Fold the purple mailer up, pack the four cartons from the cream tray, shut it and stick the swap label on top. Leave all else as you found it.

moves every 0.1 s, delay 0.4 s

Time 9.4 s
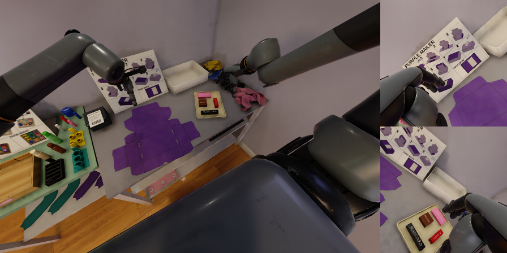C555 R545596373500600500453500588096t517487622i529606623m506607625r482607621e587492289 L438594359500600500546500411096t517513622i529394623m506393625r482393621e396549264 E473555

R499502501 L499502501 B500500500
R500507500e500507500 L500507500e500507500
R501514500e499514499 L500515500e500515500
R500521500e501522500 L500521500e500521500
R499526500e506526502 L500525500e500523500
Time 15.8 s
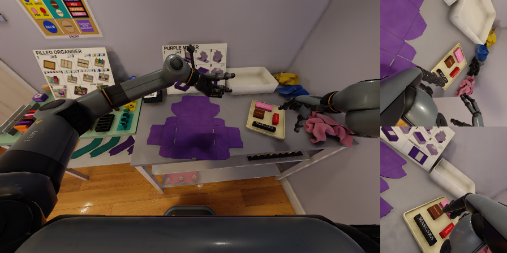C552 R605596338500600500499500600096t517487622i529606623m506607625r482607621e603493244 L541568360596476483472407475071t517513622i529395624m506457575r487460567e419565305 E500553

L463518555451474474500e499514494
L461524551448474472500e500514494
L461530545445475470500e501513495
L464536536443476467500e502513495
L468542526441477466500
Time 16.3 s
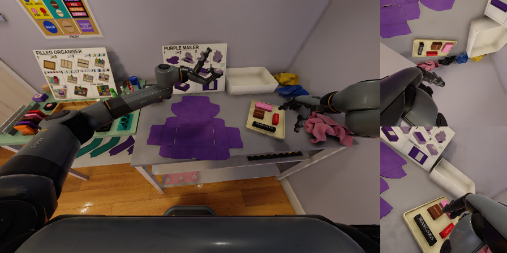C552 R605597338500600500499500600096t517487622i529606623m506607625r482607621e603493244 L525566391567453558431432525071t517513622i529395624m506457575r487460567e417572302 E500553

L475547515441478467500
L482549504442479468500
L488549494442479469500
L496545485444481471500
L501538479449484476500e509511498
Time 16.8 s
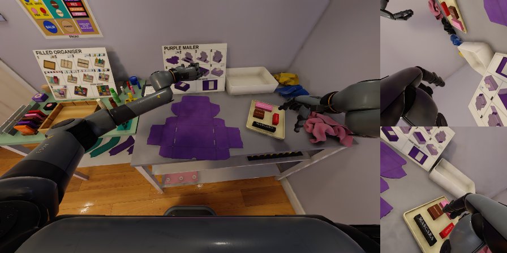C552 R605597338500600500499500600096t517487622i529606623m506607625r482607621e603493244 L504588413519521596403515516071t517513622i529395624m506457575r487460567e419578300 E500553

L503530477456487483500e510509499
L501522479464491491500e509505501
L497516484474494499500e509501503
L493511490482497505500e510499504
L489508495488500509500e510497505
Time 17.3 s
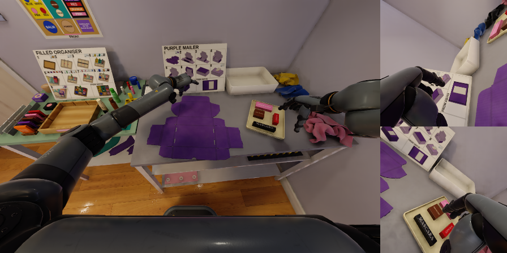C552 R605596338500600500499500600096t517487622i529606623m506607625r482607621e603493244 L501615405525588540428544447071t517513622i529395624m506457575r487460567e423584299 E500553

L486506498493502511500e509498505
L484504501496502512500e508497504
L485502502498503512500e508497504
L487501501499503510500e507498503
L490501500499502507500e504498502
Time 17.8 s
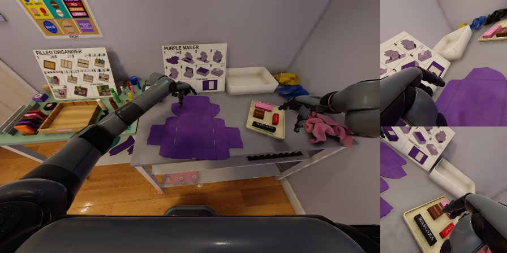C552 R605597338500600500499500600096t517487622i529606623m506607625r482607621e603493244 L497623397519598504432516429071t517513622i529395624m506457575r487460567e428584301 E500553

L493501500499501505500e503498502
hold
hold
L500499500
Rm500496500
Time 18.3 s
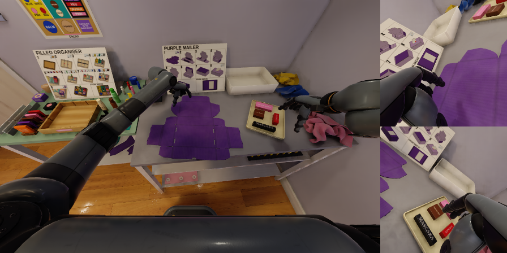C552 R605597338500600500499500600096t517487622i529606623m506607625r482607621e603493244 L490624397502600500427501432071t517513622i529395624m506457575r487460567e431583302 E500553

Rm500476498r501485501
Rm500450481r504457493 L500500500
Ri500499500m500445457r505438466
Rm500465457r503452449
Rm500487474r501478458
Rm500497492
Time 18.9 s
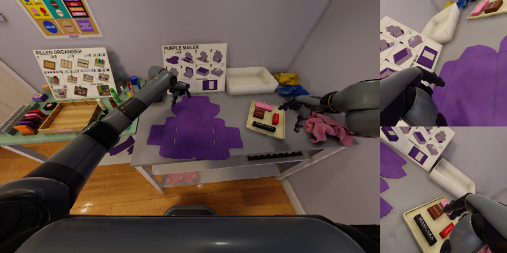C552 R605597338500600500499500600095t517487622i529606623m506591624r483597622e603493244 L489624397500600500427500432071t517513622i529395624m506457575r487460567e431583302 E500553

Rm500499495r500499493
Rr500500496
R500500501
R502498503501500500500
R504496507503500500500
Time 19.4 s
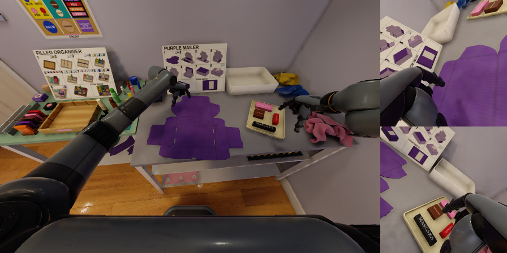C552 R605597338500600500499500600071t517487622i529605624m506544579r487540570e603493244 L489624397500600500427500432071t517513622i529395624m506457575r487460567e431583302 E500553

R507494511504501499500
R509492515505501499500
R511490519506501499500e517515495
R513489522507502499500e521521494
R515489524508502499500e523524495
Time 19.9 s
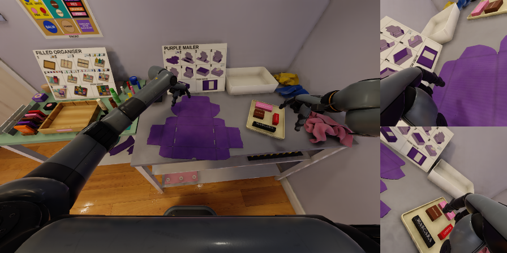C552 R606595340500600503499497600071t517487622i529605624m506544575r487540567e606495243 L489624397500600500427500432071t517513622i529395624m506457575r487460567e431583302 E500553

R517489525508502499500e524528497
R518489526507503500500e524532498
R517491527507504501500e523537501
R516494528506504501500e522540505
R515497528504503502500e520543509
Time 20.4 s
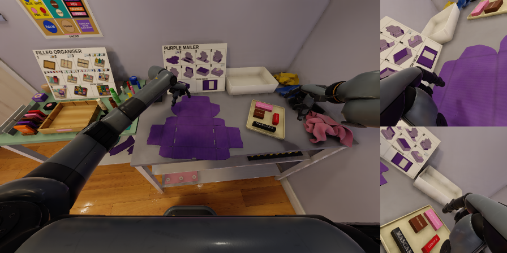C552 R614590352502599516502484599071t517487622i529605624m506544575r487540567e616506241 L489624397501600500427500432071t517513622i529395624m506457575r487460567e431582302 E500553

R512501528503502503500e517546512
R506506527502502504500e512545517
R499511527500501505500e507545522
R491515527498498506500e503547525
R482519527496496507500e497546529
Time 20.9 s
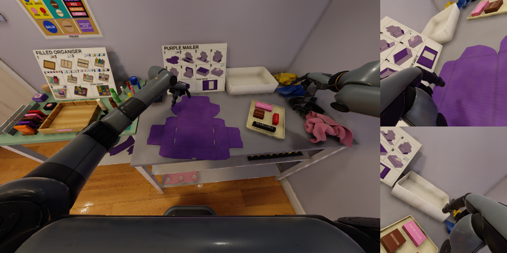C552 R622586368500597526509475596071t517487622i529605624m506544575r487540567e627528245 L489624398500600500427500432071t517513622i529395624m506457575r487460567e431583302 E500553

R473521526495494507500e492544532
R465523525495491507500e487541534
R460523524495488505500e482537534
R457525522497484501500e477537536
R458527520499480497500e474533533
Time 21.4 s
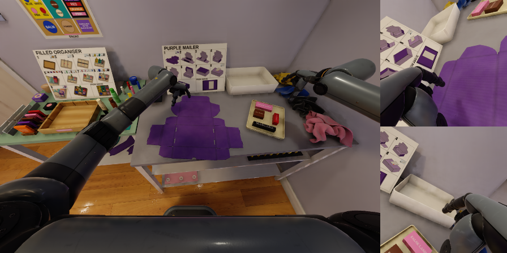C552 R618594382488597521509480597071t517487622i529605624m506544575r487540567e627553260 L489624398500600500427500432071t517513622i529395624m506457575r487460567e431582302 E500553

R458529518501478495500e472529530
R457528516502477494500e469526529
R455527513502478494500e468522526
R454525510503479495500e469518523
R454523507503479496500e469515520
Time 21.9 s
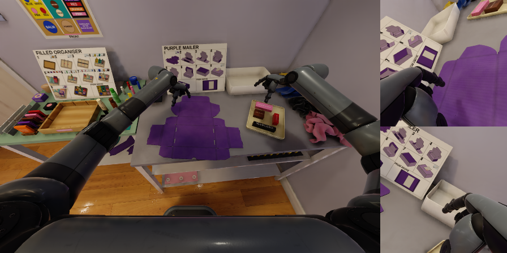C552 R596608394481598510480487597071t517487622i529605624m506544575r487540567e614572279 L489624397500600500427500432071t517513622i529395624m506457575r487460567e431583302 E500553

R456519505503480496500e471511518
R459517503503482497500e473510514
R462515501503485498500e476508511
R467511499502487499500e480506509
R474508499502489499500e484504507
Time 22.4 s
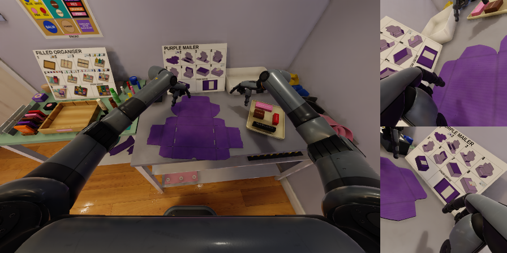C552 R571623400487599507442487580071t517487622i529605624m506544575r487540567e597582291 L489624397500600500427500432071t517513622i529395624m506457575r487460567e431583302 E500553

R481507499501492499500e487502505
R488503499501496499500
R495501499501498500500
hold
hold
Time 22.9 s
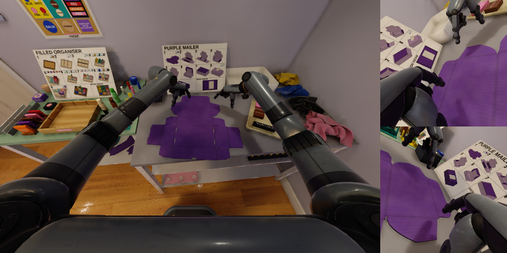C552 R554629401489599508423486562071t517487622i529605624m506544575r487540567e587585296 L489624397500600500427500432071t517513622i529395624m506457575r487460567e431582302 E500553

hold
R499504502t500503501i499492502 L502506501t500497501i499508502
R498508503t500508502i499486502 L505513503500501501500t500492502i499509502
R497510503500501500500t500512501i499485498 L506516504t500496501i499508502
R498510503t500510501i499489495 L505515504t500481504i498520502m500500498r500500498
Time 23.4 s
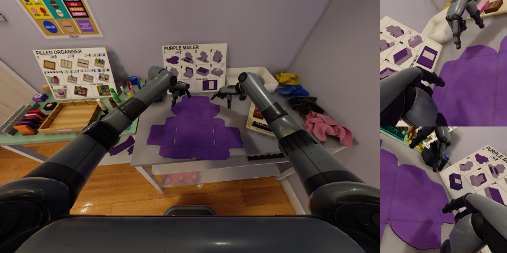C552 R551630401489599509421486559071t517487622i529605624m506544575r487540567e586585296 L489624397500600500427500432071t517513622i529395624m506457575r487460567e431583302 E500553

R497509503t500510497i499490488 L505515503t500496501i500501500m500499500r500500501
R496508503t500511491i499490486 L505515503t500483502i499512501m500500499r500500499
R497509503t500512486i500496493 L506515503t500506498i501491498m500500501r500500501
R498509503t500510488i500498497 L505515503t500501500i500501500
R497509503499501500500t500506501i499494498m500500499r500500498 L505513502500501500500t500486500i499515499m500500498r500500498
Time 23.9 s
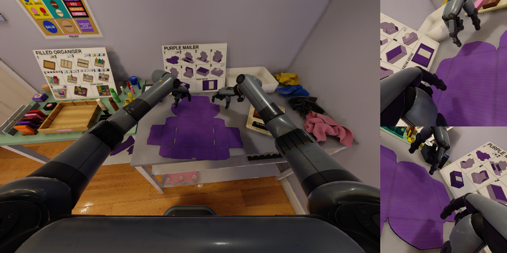C552 R550635402489599509421486560049t517499624i527586621m506544575r487540567e582585298 L492631399500600500426500432050t517501625i527413627m506457574r487460566e436583303 E500553

R497509503t500499501i500498498m500500499r500500499 L503512501t500502500i500499500m500500501r500500501
R497510503t500503499i500497500 L501510501t500491500i499508500m500500498r500500499
R497512502t500500495i500502500m500500501r500500501 L500509501t500513497i502485498m500500502r500500501
R498511501t500501495 L499512500i502484498
R499511501i500502499 L499515499t500510498i502481497r500500501
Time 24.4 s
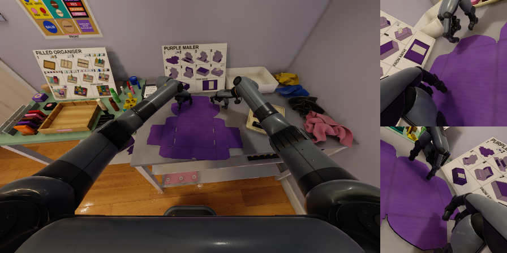C552 R548640404489599508422486561028t517515613i527576610m506544575r487540566e578584301 L495639401500600500426499433037t517491626i527420627m506456573r487460565e442583304 E500553

R499510502 L500515499i502483497
R499511502 Li502482497
R500511502500500500500 L499514501i500496500
Li500505502
Lt503498501i499509502
